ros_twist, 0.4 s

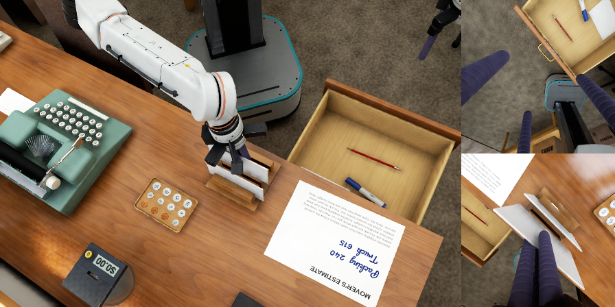R 756 -147 325, 12 12 -99, 71 -70 0, 9. L 637 380 392, 0 0 -100, 28 -96 0, 116. Camera 1134 -178 1184, -42 1 -91, 24 97 -10

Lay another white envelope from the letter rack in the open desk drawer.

right_twist: {linear: {x: -0.003, y: 0.166, z: 0.001}, angular: {x: -0.17, y: -0.17, z: 0.00}}
right_gripper: {position: 0.000}
left_twist: {linear: {x: 0.000, y: 0.000, z: 0.000}, angular: {x: 0.00, y: 0.00, z: 0.00}}
left_gripper: {position: 0.116}
